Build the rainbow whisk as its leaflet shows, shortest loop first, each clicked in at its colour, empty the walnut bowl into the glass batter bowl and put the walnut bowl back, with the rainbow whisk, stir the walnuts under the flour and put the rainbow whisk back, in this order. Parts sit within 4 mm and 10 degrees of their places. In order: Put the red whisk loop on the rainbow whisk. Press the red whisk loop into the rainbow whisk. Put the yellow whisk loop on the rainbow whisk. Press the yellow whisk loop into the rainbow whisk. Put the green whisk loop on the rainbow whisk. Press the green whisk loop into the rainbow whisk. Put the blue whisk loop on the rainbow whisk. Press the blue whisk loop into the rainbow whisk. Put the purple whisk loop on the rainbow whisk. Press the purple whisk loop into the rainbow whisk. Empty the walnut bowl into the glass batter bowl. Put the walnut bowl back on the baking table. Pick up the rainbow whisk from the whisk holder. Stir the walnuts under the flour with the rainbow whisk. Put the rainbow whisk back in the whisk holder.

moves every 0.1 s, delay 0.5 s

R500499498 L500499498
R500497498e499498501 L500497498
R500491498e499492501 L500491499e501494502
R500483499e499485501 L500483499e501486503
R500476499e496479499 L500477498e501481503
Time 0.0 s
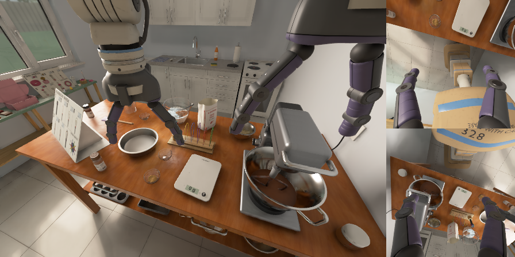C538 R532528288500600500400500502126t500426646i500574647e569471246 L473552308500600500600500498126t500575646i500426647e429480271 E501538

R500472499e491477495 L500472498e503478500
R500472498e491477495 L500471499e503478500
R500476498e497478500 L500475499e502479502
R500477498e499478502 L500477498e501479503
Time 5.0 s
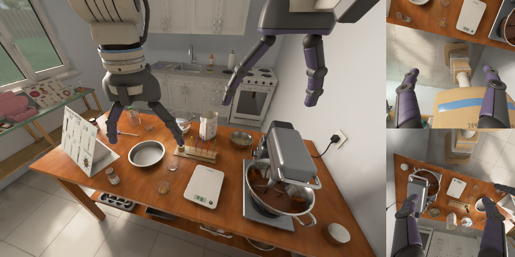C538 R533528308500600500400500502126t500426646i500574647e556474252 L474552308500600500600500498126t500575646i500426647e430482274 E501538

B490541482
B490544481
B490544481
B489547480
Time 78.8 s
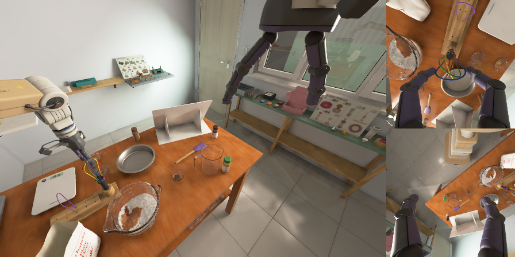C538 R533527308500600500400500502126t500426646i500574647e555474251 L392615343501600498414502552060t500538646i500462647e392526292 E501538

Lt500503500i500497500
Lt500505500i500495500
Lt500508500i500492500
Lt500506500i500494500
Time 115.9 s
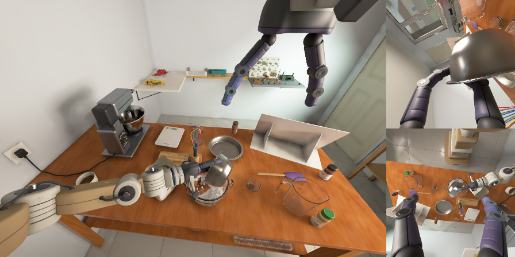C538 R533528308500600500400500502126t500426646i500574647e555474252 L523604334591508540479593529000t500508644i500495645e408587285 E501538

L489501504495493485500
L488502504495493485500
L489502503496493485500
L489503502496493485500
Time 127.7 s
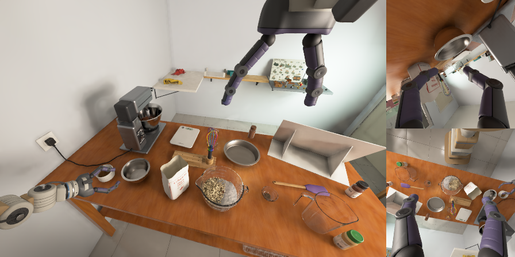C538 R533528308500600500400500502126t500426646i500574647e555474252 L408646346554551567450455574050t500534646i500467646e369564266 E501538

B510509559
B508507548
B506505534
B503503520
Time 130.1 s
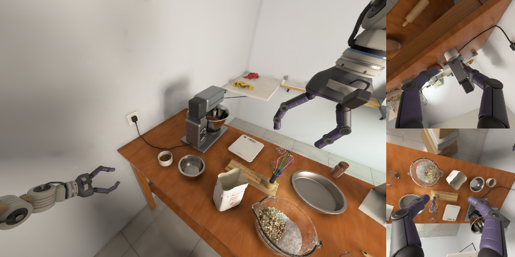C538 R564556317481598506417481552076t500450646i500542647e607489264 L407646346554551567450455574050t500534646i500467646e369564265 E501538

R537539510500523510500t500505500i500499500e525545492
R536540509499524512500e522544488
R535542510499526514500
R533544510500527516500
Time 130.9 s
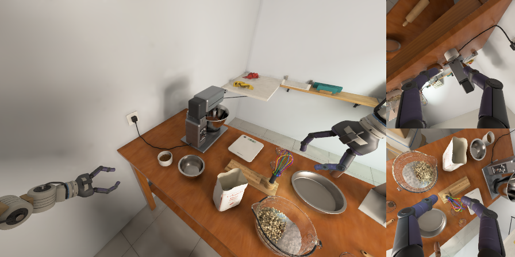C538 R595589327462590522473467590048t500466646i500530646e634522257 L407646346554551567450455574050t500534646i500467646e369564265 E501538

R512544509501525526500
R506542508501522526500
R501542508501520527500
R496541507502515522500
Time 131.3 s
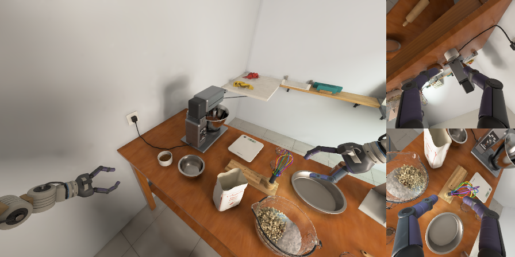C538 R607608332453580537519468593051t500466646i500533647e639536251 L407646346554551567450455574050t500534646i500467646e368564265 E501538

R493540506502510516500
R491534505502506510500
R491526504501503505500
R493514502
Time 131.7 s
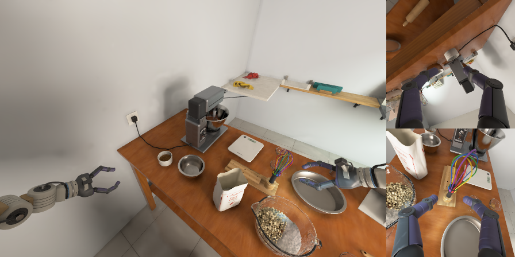C538 R613627337444563554559484579051t500466646i500533647e639549251 L407646346554551567450455574050t500534646i500467646e368564265 E501538

R496504501501501500500
hold
hold
hold
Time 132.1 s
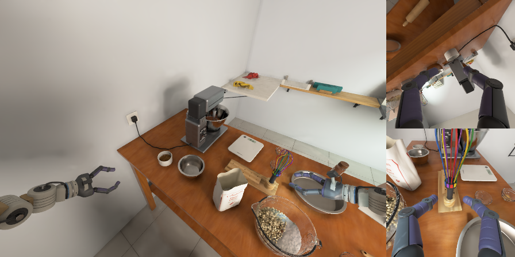C538 R612643340440548564573499569051t500466646i500533647e632568256 L407646346554551567450455574050t500534646i500467646e368564265 E501538

hold
R498498499
R498497500
hold
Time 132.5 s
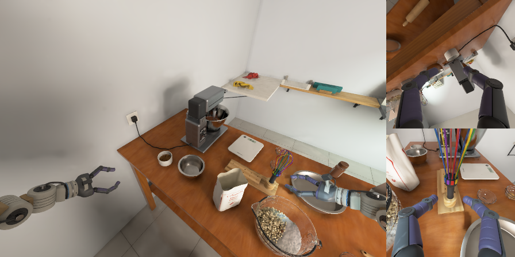C538 R611647341440547565574500567051t500466646i500533647e629573257 L407646346554551567450455574050t500534646i500467646e368564265 E501538

R499498499
hold
hold
R493503505
R487508513t500505500i500495500e488513509
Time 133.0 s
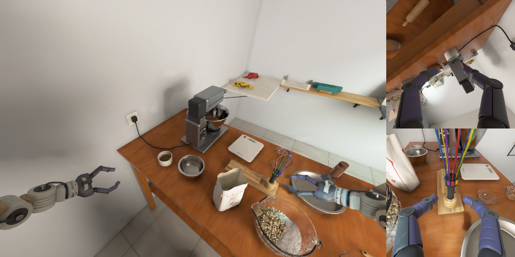C538 R611647341441547565574500567051t500466646i500533647e629573257 L407646346554551567450455574050t500534646i500467646e368564265 E501538

R483511518e483517513
R482512518t500501500i500498500e480517516
R484510516t500506499i500490498e480515516
R487508513t500501500i500498500e481513514
R492505507t500506499i500491498
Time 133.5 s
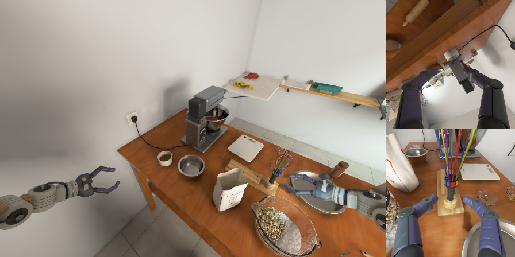C538 R609648343440547565574500568050t500466646i500533647e628573258 L407646346554551567450455574050t500534646i500467646e368564265 E501538

Rt500499500i500503500
R500498499500500500500
Rt500503501i500497501
Rt500504501i500497501
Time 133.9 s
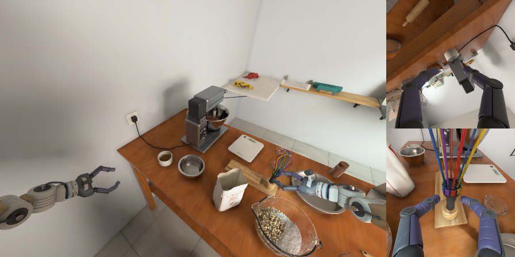C538 R602653350440547565574500568037t500472646i500526646e621580263 L407646346554551567450455574050t500534646i500467646e369564265 E501538

Rt500504500i500496500
Rt500505500i500495500
Rt500506500i500495500
Ri500495500
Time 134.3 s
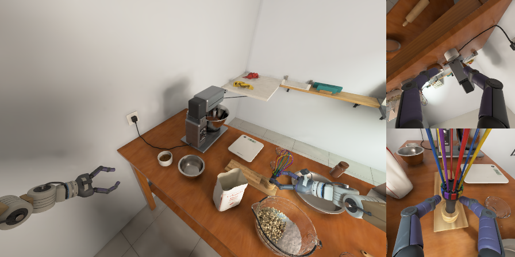C538 R601655352440547565574500568037t500473646i500526646e618582265 L407646346554551567450455574050t500534646i500467646e369564265 E501538

Rt500505500i500495500
Rt500506500i500499500
Rt500507497i500491496
Rt500517492i500473487
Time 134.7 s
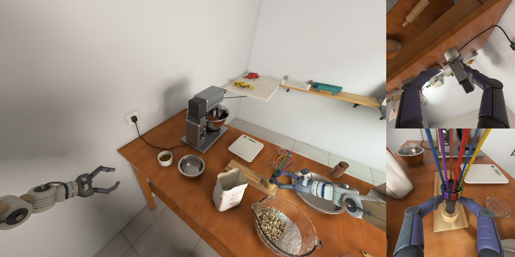C538 R601655352440547565574500568025t500479646i500520646e618582265 L407646346554551567450455574050t500534646i500467646e369564265 E501538

Rt500526485i500459475
Rt500529483i500457472
hold
hold
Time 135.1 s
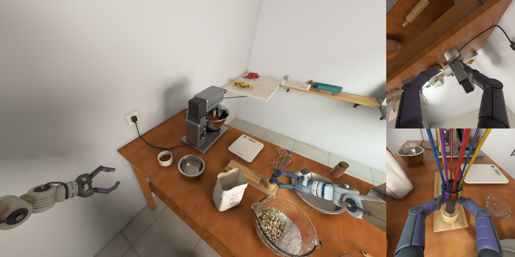C538 R601655352440547565574500568019t500484647i500519647e618582265 L407646346554551567450455574050t500534646i500467646e369564265 E501538

Ri500457472
hold
R500498498
hold
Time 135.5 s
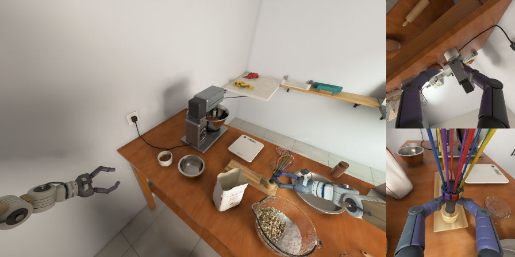C538 R601655352440547565574500568015t500486645i500517646e618582265 L407646346554551567450455574050t500534646i500467646e369564265 E501538

R501498498
hold
R500498498
R500496498
R500488498
R500478499
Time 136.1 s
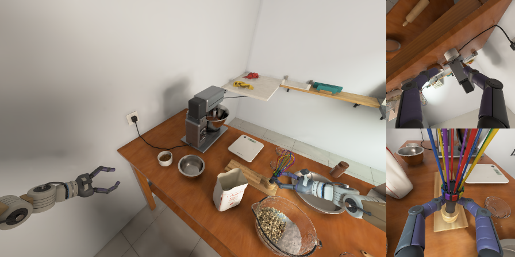C538 R601655352440547565574500568015t500486645i500517646e618582265 L407646346554551567450455574050t500534646i500467646e369564265 E501538

R500468498
R500463498
R500461498
R500460499
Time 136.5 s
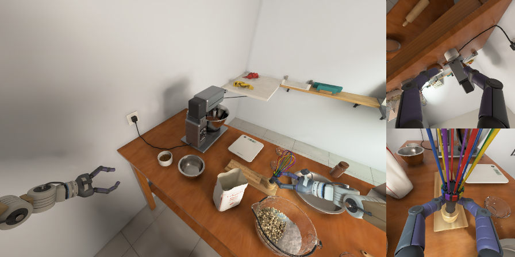C538 R601654352440547565574500568015t500486645i500517646e619582265 L407646346554551567450455574050t500534646i500467646e369564265 E501538

R500457499
R500455499
R500461498
R499472498
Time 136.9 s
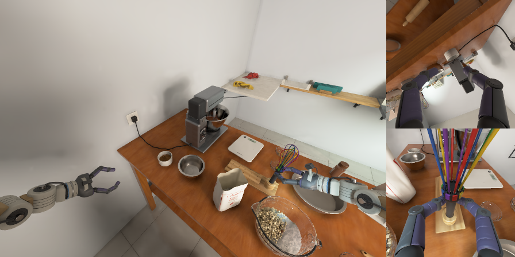C538 R601644352441547565574500567015t500486645i500517646e627573261 L407646346554551567450455574050t500534646i500467646e368564265 E501538

R499485499
hold
hold
hold
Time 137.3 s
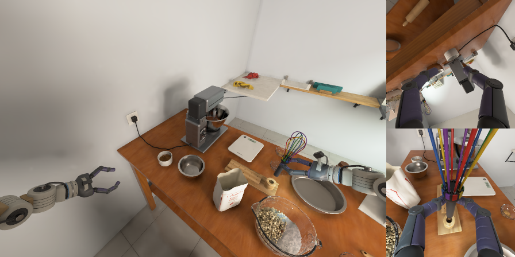C538 R601627352441547565574500567015t500486645i500517646e634562255 L407646346554551567450455574050t500534646i500467646e368564265 E501538

hold
B499497491
B497492474
B495487456
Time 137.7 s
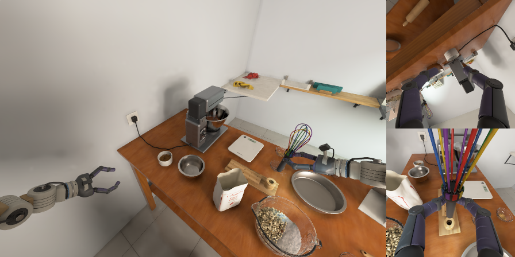C538 R601619352440547565574500567015t500486645i500517646e636559254 L407646346554551567450455574050t500534646i500467646e368564265 E501538

B494483443
B493482436
B492482437
B493484445
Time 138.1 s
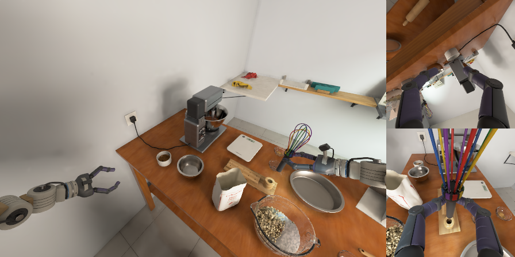C538 R601619352440547565574500568015t500486645i500517646e636559255 L408646345554551567450455574050t500534646i500467646e369564264 E501538

B496488460
B498493478
hold
hold
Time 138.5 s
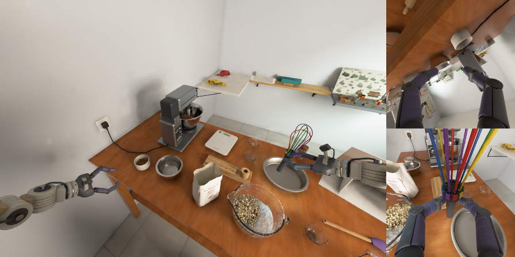C538 R601620351440547565574500568015t500486645i500517646e634559257 L407646345554551567450455574050t500534646i500467646e366564262 E501538

hold
hold
hold
hold
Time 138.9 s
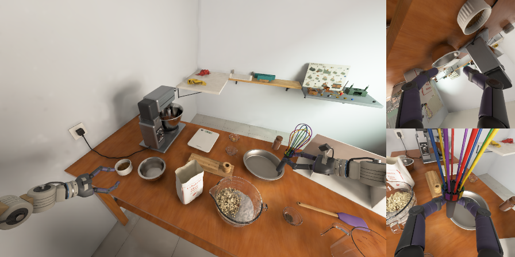C538 R600620352440547565574500568015t500486645i500517646e635559255 L407646346554551567450455574050t500534646i500467646e367564265 E501538

hold
hold
R494496496506495497500 L506495496496498493500
R488494493512489493500 L513490493491495486500
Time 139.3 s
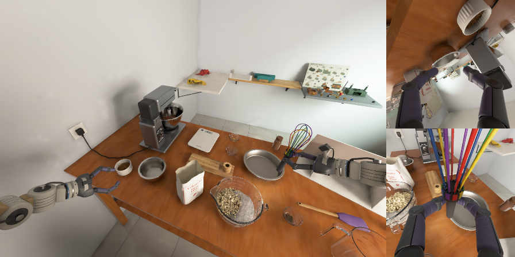C538 R601620352440547565574500568015t500486645i500517646e636559254 L407646346554551567450455574050t500534646i500467646e369564265 E501538

R482492490518483489500 L520485489486492479500
R477489489523478487500 L525481488482490474500
R475489488526476486500 L527480487480490471500
R474488487527475486500 L528480487480490470500
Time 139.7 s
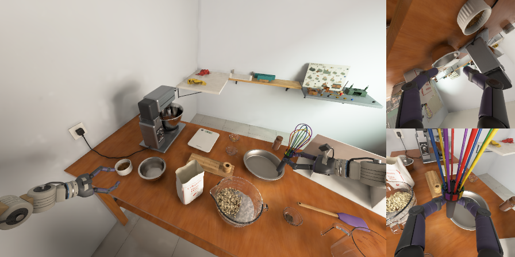C538 R601619352440547565573499568015t500486645i500517646e636559254 L407646346554551567450456574050t500534646i500467646e368564265 E501538

R473488487528476486500 L528480486479491470500
R474488488529477487500 L528480486479492471500
R474489488530478488500 L528480486478492472500
R474489488531479490500 L528480487477493473500
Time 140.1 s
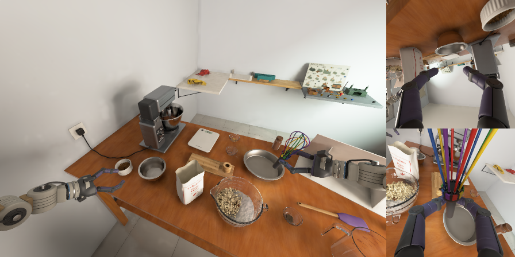C538 R593616348430539560551468580015t500486645i500517646e636559253 L417640342561546564432491572050t500534646i500467646e366562263 E501538

R473488487533479491500 L529479487476494472500e501501501
R473488487534479492500 L529480486475494472500e502502503
R474489488533481493500 L528480487475495473500
R473488488534482494500 L528480486474496473500
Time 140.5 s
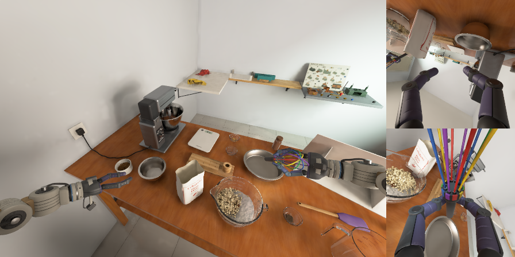C538 R582612343419532549514430570015t500486645i500517646e636558255 L429632336571537560430542558050t500534646i500467646e365562260 E501538

R473488488535483495500t500527485i500457471 L528480486474497473500
R473489487536484496500e492500515 L528480486474498474500
R473489487536485498500 L528480486473499475500
R473488488537485500500 L528480487472500475500
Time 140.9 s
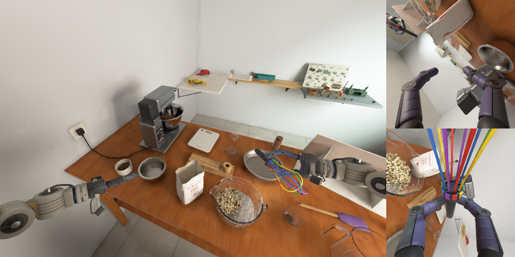C538 R570608338410523536488405530015t500486645i500517646e634559258 L441624331578528556450581529050t500534646i500467646e365562259 E501538

R473488488537486501500 L528481487472501476500
R473488488537487502500 L529480487471502476500
R474488488537489503500 L528480486471503477500
R473489487537490505500 L529480486471504478500e508508510
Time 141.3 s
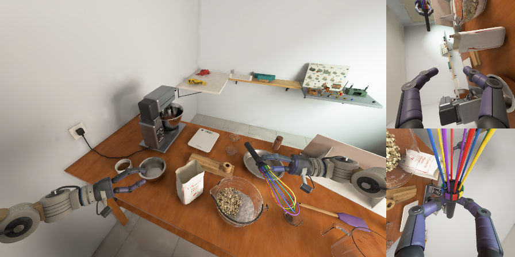C538 R559603333404514523481405477015t500486645i500517646e632559263 L453615326584517551485598492050t500534646i500467646e365564259 E501538

R472489487538490506500 L529480486470505478500e509508511
R474491488537491507500 L529480486470506479500
R477498489533492507500 L528481487470507480500
R480508490528493506500 L529480486469507481500
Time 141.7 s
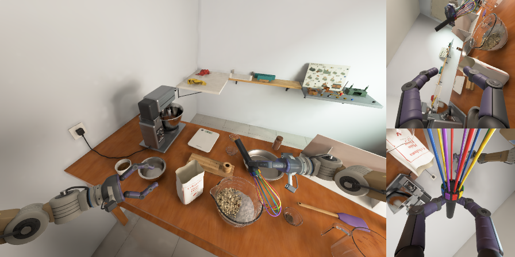C538 R548598328400504508492430429015t500486645i500517646e628560269 L465608321589507545517587453050t500534646i500467646e367567260 E501538

R486522493518496504500 L531481487469508481500
R493532495509498502500 L532483489472507482500
R498531497 L533489494479506486500
R499523498 L533495499486504491500e525517517
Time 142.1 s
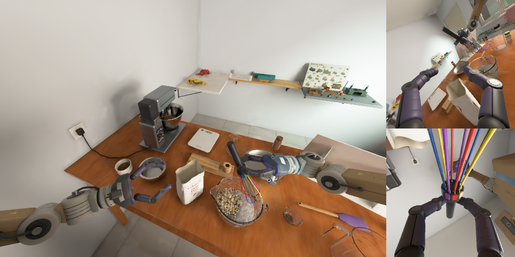C538 R537595323400494494508477403015t500486645i500517646e622563275 L477600315593496537534551421050t500534646i500467646e370571263 E501538

R500512499 L532501504493502495500e527515517
R500503499 L529505506497500498500e526514515
L526506506
L520504504
